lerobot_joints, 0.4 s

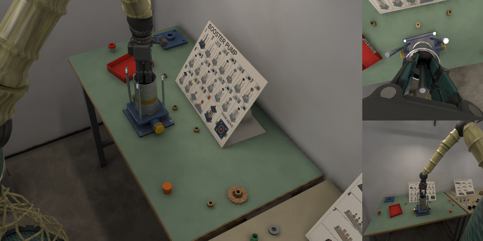R joints 145 18 6 117 -34 -33 -95, 653 -274 219, -1 0 -100, -87 -50 0, 30. Torso joints 705. Base. Camera -225 -954 1112, 60 36 -71, 52 -86 0
{"j1.pos": 144.7, "j2.pos": 17.9, "j3.pos": 6.4, "j4.pos": 116.8, "j5.pos": -34.5, "j6.pos": -33.3, "j7.pos": -94.9, "grip.pos": 26, "t1.pos": 704.5, "forward.pos": 0.0, "left.pos": 0.0, "turn_left.pos": 0.0}

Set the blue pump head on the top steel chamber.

{"j1.pos": 146.9, "j2.pos": 18.3, "j3.pos": 6.7, "j4.pos": 117.0, "j5.pos": -33.9, "j6.pos": -35.4, "j7.pos": -95.3, "grip.pos": 27, "t1.pos": 704.7, "forward.pos": 0.0, "left.pos": 0.0, "turn_left.pos": 0.0}
